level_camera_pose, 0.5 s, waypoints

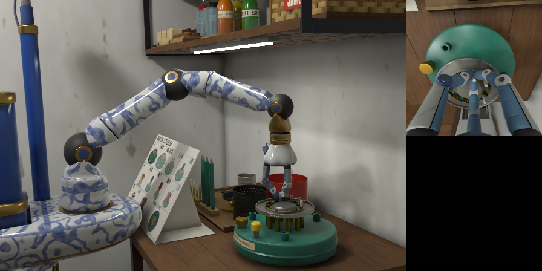R 210 360 1274, 0 100 0, 98 0 -19, 3, tips 0 -9 146, 8 5 146, -8 4 146. Base. Camera 500, 0 14 99, 100 3 0
R553590568500600500598500481003t500500500i500500500m500500500 B500500500

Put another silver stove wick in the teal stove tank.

R553591568500600500598500481002t500499500i501500500m499500500
